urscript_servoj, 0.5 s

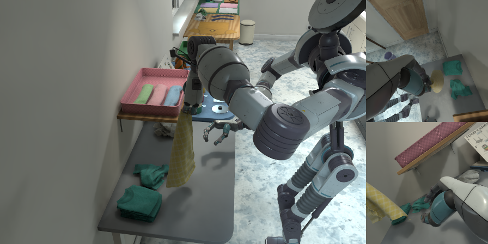R joints 42 54 -82 125 -48 -49 166, 516 -31 902, 43 82 -38, 90 -41 14, 35, tips 21 30 153, 30 86 155, 5 86 154. L joints 118 57 -87 116 95 -105 166, 608 238 1255, 24 -45 -86, 19 -85 50, 0, tips 21 -50 154, 30 -67 155, 6 -62 154. Torso joints 536. Base. Camera 456 1285 1892, 13 -82 -56, -99 -15 -1
servoj([0.7406, 0.9386, -1.4228, 2.1810, -0.8367, -0.8552, 2.8901]) # right
rq_move(180) # right
set_thumb([0.021, 0.030, 0.153]) # right
set_index([0.030, 0.086, 0.155]) # right
set_middle([0.005, 0.086, 0.154]) # right
servoj([2.0536, 0.9996, -1.5155, 2.0312, 1.6515, -1.8240, 2.8886]) # left
rq_move(255) # left
set_thumb([0.021, -0.050, 0.154]) # left
set_index([0.030, -0.067, 0.155]) # left
set_middle([0.006, -0.062, 0.154]) # left
set_torso([0.536])
set_base([0.000, 0.000, 0.0000])

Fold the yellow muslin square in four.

set_thumb([0.021, 0.031, 0.153]) # right
set_thumb([0.023, -0.067, 0.148]) # left
set_index([0.029, -0.056, 0.152]) # left
set_middle([0.006, -0.058, 0.152]) # left
